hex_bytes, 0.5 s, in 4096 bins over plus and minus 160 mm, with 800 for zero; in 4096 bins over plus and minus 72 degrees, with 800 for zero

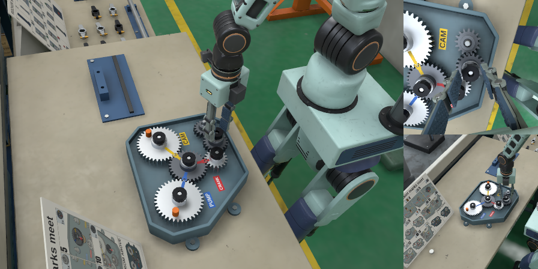R 90 727 653, 0 100 0, 71 -1 70, 40. Base. Camera 828, 5 75 65, 100 -7 0

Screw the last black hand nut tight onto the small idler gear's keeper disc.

800800800800800800DE3800800800
